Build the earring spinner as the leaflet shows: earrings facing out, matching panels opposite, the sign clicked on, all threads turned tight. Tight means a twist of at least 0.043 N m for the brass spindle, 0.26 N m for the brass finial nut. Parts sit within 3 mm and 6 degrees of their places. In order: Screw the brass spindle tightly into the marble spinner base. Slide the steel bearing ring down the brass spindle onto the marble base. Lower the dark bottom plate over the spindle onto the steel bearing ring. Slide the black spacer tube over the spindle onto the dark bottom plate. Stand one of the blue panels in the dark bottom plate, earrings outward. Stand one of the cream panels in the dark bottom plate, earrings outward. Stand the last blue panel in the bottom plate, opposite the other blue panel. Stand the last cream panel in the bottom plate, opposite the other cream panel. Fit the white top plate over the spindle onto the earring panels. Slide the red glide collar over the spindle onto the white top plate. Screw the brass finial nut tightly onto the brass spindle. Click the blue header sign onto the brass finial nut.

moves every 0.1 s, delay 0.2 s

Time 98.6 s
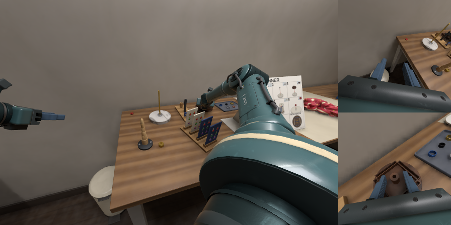C531 R563602447521558579597500475045e562528342 L389562344521556580597499475045e402568240 E455531

hold
R500500500500500500460
R500500500500500500460
R500500500500500500460
hold
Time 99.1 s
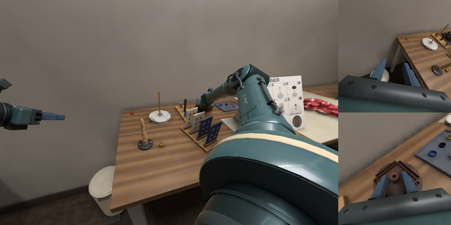C531 R563602447521558579597500475035e562528342 L389562344521556580597499475045e402568240 E455531

hold
hold
R500498500
R500495500
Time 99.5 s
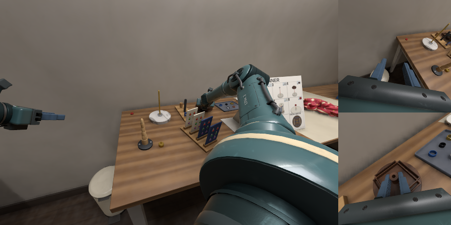C531 R563602447520558579597500475021e562528342 L389562344521556580597499475045e402568240 E455531

R500489500
R499483500
R497474499500499500500e499481494
R495466498500498500500e499475491
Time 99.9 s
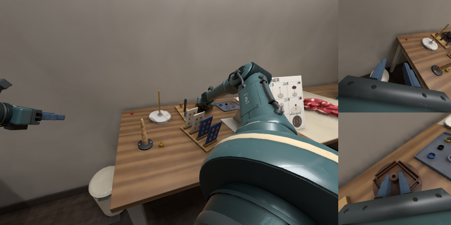C531 R563598447520558579597500475021e562526342 L389562344521556580597499475045e402568240 E455531

R494459496500498500500e500470488
R493454495500497500500e500468486
R492451494500497500500
R491450494500497500500
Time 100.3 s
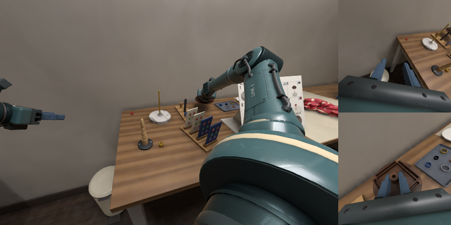C531 R561582446518558580597500478021e562516338 L389562344521556580597499475045e402568240 E455531

R491450494500496500500
R491450495500496500500
R490452494500496500500
R489452493500497500500
